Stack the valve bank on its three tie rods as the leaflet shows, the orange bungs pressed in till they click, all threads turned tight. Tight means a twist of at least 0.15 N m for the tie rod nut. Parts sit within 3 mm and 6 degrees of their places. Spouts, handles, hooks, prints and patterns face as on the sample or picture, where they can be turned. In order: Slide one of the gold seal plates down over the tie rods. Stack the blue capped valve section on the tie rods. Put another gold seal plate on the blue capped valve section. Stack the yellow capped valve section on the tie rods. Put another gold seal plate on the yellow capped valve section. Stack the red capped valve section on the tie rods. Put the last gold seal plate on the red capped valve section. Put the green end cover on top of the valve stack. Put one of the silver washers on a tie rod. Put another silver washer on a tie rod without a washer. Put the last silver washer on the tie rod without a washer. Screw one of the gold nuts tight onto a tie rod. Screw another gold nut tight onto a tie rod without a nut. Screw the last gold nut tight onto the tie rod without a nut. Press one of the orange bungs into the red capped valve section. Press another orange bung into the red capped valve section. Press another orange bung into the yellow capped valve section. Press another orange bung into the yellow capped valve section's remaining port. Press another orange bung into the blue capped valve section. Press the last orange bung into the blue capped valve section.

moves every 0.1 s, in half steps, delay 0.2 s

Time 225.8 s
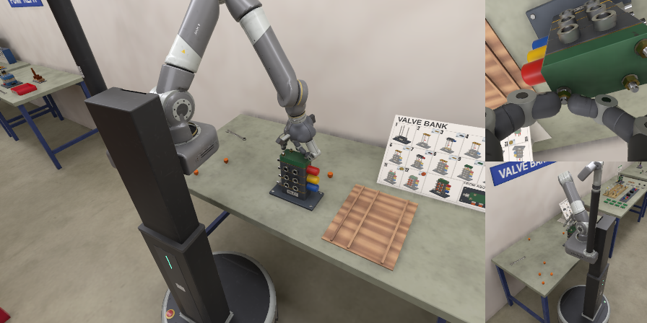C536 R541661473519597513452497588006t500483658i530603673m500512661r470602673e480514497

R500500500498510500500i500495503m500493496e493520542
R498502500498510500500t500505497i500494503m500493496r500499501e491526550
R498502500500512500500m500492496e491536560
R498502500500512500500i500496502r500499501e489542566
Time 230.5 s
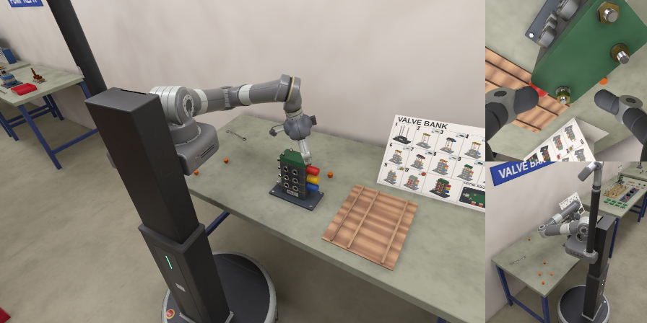C536 R541661473522597502502497600067t500454670i530622659m500545675r470622659e465625543

Rr500501499
Rt500498500
hold
R500498500t500499500
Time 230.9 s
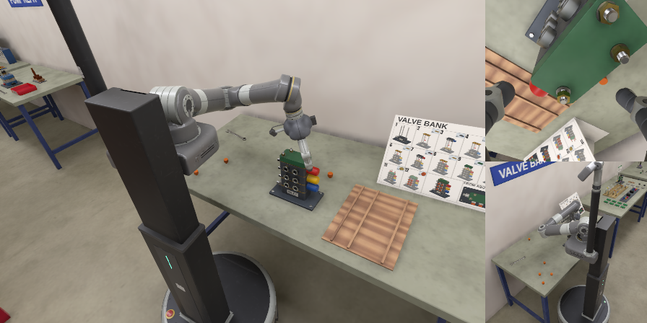C536 R541661473522597502502497600113t500431676i530624657m500567678r470624657e465625543

R500492500
R500480500
R502466500498494506500
R502456500498484510500
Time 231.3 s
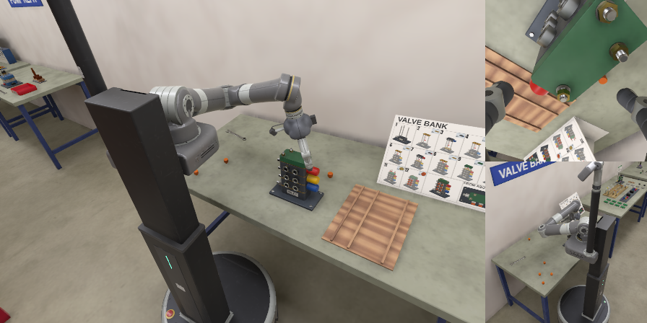C536 R541660473522597502502497600114t500430676i530624657m500568678r470624657e465625543

R502452500498466512500
R502456498496446512500
R502476498494428512500
R502494500494416510500
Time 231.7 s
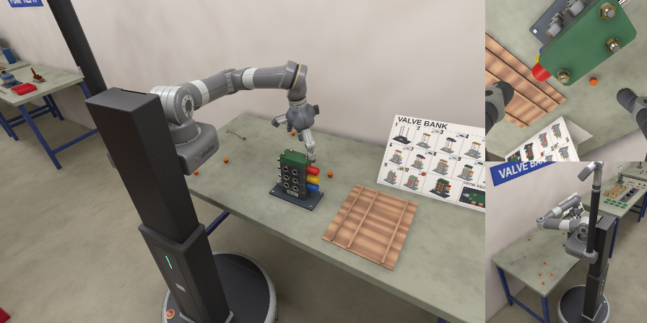C536 R542650473515599504482498598114t500430676i530624657m500568678r470624657e471608546

R502500502492410508500
R502500500490410508500e502444498
R500498502488412506500
R500498502490410504500
